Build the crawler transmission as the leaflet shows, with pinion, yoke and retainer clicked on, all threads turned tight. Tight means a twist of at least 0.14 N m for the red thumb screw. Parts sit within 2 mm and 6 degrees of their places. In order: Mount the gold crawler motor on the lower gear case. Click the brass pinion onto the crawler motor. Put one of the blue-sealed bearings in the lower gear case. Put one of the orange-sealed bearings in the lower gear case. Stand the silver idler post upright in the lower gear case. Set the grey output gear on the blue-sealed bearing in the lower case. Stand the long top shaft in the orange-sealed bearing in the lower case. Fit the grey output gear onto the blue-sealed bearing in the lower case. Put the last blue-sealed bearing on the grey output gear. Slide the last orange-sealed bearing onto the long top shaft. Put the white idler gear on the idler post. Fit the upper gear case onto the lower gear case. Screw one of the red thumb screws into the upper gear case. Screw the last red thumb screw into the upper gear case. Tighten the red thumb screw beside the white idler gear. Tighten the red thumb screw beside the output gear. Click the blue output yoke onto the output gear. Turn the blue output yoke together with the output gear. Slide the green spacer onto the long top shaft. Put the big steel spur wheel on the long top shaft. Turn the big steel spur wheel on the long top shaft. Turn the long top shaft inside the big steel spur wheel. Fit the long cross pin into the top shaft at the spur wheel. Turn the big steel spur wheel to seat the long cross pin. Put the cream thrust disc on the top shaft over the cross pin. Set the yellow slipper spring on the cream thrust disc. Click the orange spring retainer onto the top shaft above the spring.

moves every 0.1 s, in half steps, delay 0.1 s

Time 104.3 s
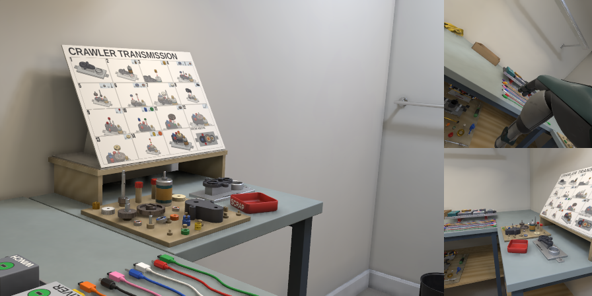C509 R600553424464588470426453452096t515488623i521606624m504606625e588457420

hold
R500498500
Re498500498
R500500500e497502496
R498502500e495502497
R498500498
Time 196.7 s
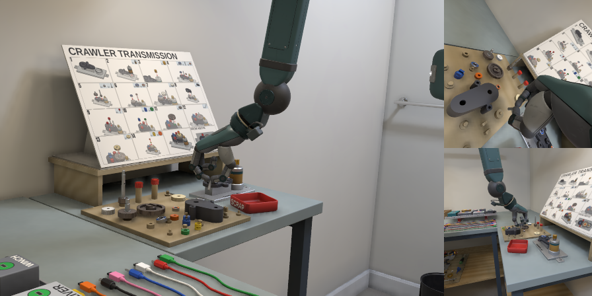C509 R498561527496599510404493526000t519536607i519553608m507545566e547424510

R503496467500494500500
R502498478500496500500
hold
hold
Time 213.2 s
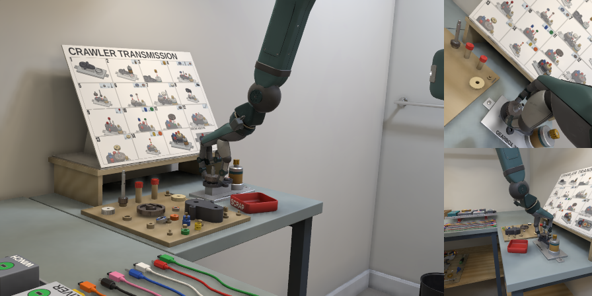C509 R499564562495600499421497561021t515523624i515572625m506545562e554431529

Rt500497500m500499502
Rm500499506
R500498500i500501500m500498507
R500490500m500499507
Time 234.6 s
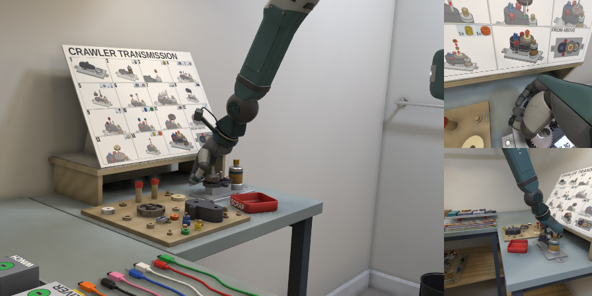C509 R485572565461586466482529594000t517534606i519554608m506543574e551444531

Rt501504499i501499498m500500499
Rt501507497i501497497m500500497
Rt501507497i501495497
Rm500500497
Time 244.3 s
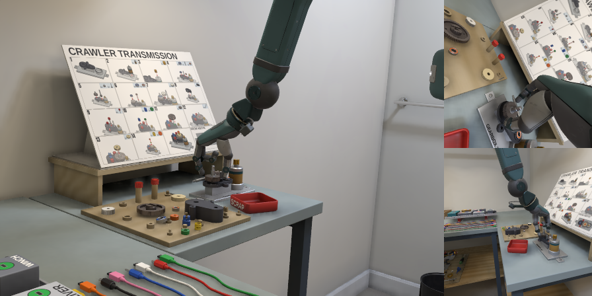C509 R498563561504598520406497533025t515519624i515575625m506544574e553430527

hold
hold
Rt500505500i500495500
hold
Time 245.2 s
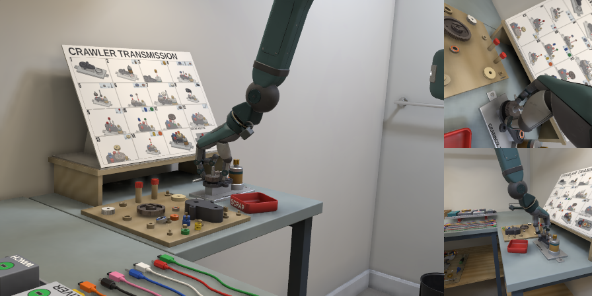C509 R498563561503598520406497533019t515522625i515569626m506543574e553431527

Rt501521495i502483495
R500500500t502519495m500500497
R500488500t501514497i502487497m500500497
R502476499t501509498i501492498m500500497
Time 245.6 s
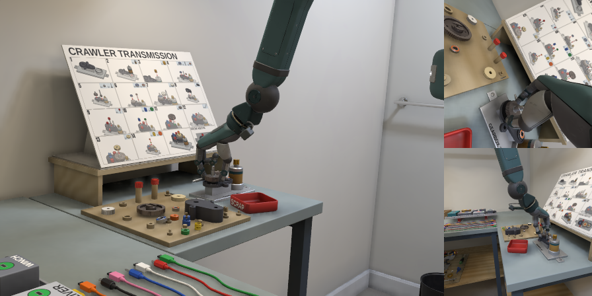C509 R498563561504598520406497533017t515524624i515568625m506544570e553430527

R504464498m500500497
R505460497m500500497
R505464497t501511498i502489498m500500497
R504472495t501513497i502487497m500500497
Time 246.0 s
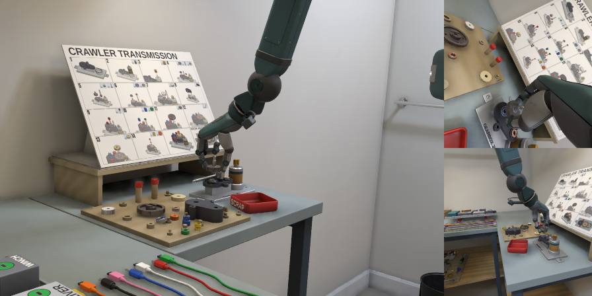C509 R499556561503598520406497533017t515524624i515569625m507544566e555424525

R504482498t501515496i502485496m500500497
R502494499t501517496i502484496m500501498
Rt501518495i502482495m500501498
Rt502519495i503481495
R498498496
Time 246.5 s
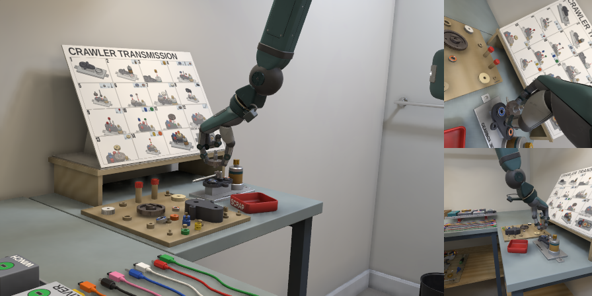C509 R500554560503598520406497533017t515525624i515569625m507545563e556422525

R489498483500496500500
R477496465500492500500
R461496444500486500500
R449496425500482500500
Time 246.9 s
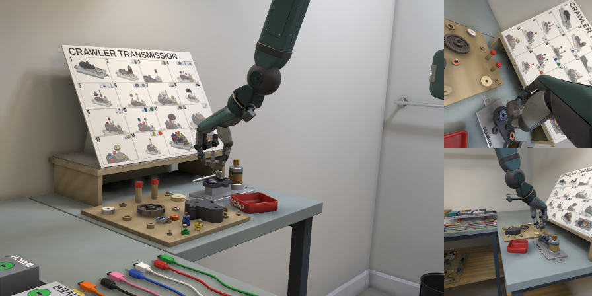C509 R497553556503598520404497529017t515525624i516568626m507545563e554421521

R441498416500480500500
R439500412500480500500
R437500409500480500500
R439502408500480500500
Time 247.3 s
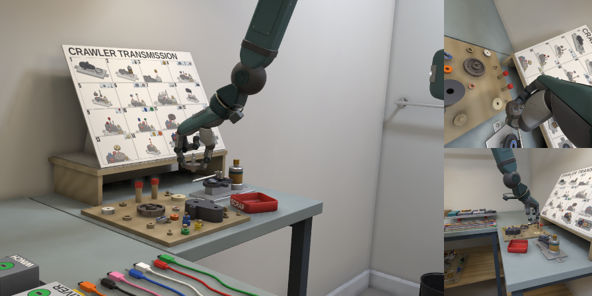C509 R484553539500598521401497515017t515525624i516568626m507545563e548423512

R439506408500480500500
R439510408501480502500
R440518410498482501500
R442528413498484501500
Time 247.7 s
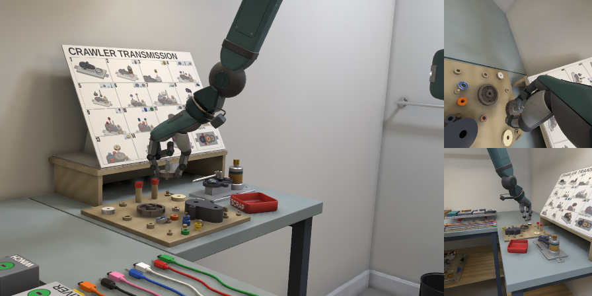C509 R472555521497598521400497501017t515525624i516568626m507545563e543428502

R447536422500484500500
R454540432501486502500
R465536448501490502500
R476528463498494501500
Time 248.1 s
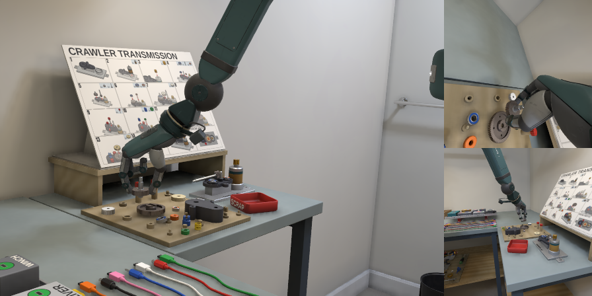C509 R461563507495598520401497490017t515525624i516568626m507545563e538438495

R484518475498496501500
R491510484
R496504493
hold
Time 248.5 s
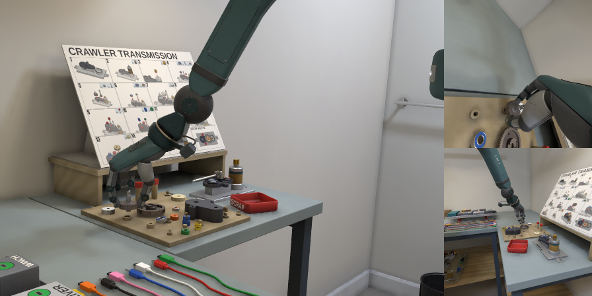C509 R458566502494598519401497488017t515525624i516568626m507545563e537441493

hold
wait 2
R500506500
R500512500
R500514500
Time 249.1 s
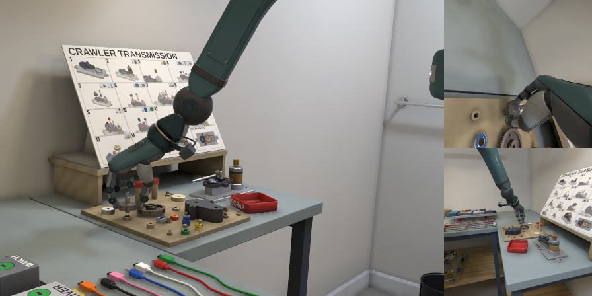C509 R458567502494598519401496488017t515525624i516568626m507545563e537442493

R500510500
hold
hold
hold
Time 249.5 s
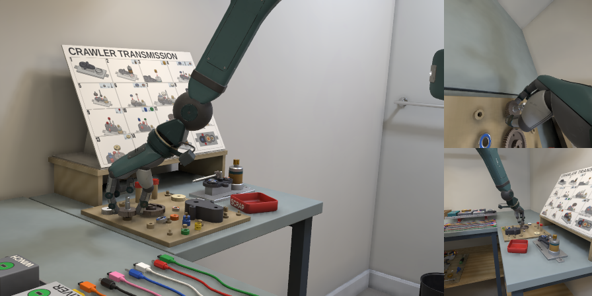C509 R458569502494598519401496488017t515525624i516568626m507545563e536444493

R500504500
R500506500
hold
R502500499
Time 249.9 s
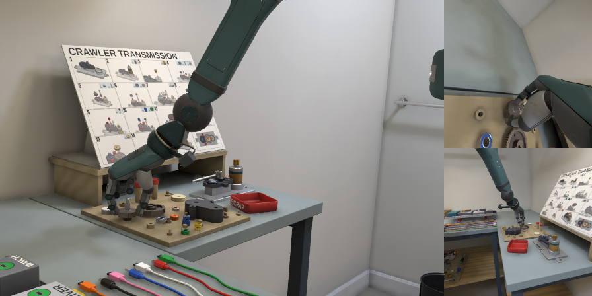C509 R458570502494598519401496488017t515525624i516568626m507545563e536445493

R502500499
Rt503519495
Rt502514497i501486496
Rt501505499i500495499
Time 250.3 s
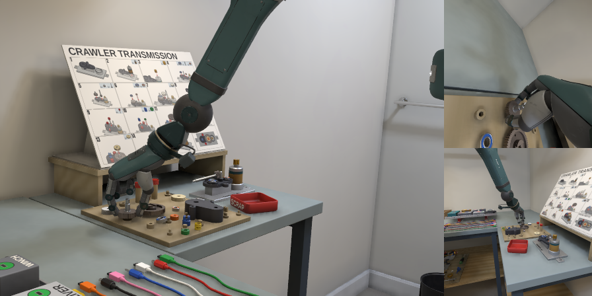C509 R458570502494598519401496488017t515525624i516568626m507545563e536444493

Rt500499500i500501500
Rt500497500i501503500
Rt500495500i501505500
hold
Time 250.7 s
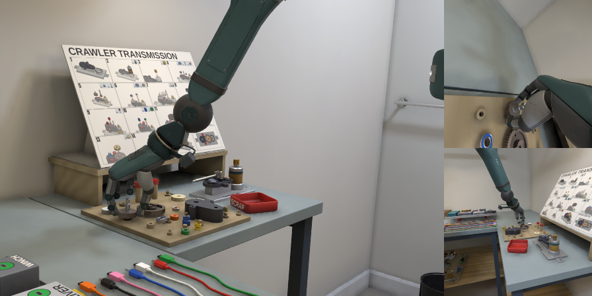C509 R458570502494598519401496488021t515522624i516571626m507545563e536444493

Rm500499502
Rt500499500i499501500m500499506
hold
R500490500m500500506
